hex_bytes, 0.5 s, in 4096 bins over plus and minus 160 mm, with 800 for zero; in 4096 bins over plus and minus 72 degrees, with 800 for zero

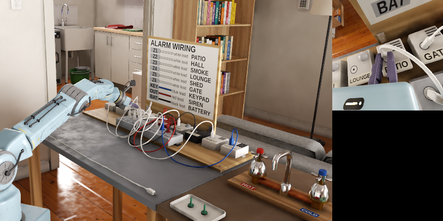R -124 492 1761, 72 49 48, 56 0 -83, 11. Base. Camera 1344, 1 28 96, 100 -4 0

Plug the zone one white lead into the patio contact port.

75980085E800800800FFF800800800
